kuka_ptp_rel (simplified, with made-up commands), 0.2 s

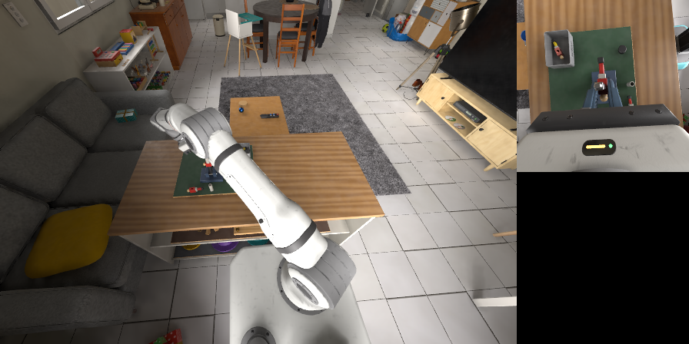R joints -39 61 58 -22 82 -43, 609 339 947, -1 -50 -87, -100 2 0, 16. Torso joints 556. Base. Camera -2 143 1580, 60 -6 -80, -9 -100 0

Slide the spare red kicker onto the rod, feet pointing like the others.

PTP_REL {A1 -0.02, A2 0.26, A3 -0.22, A4 0.00, A5 -0.02, A6 0.03}
GRIP(8.3)
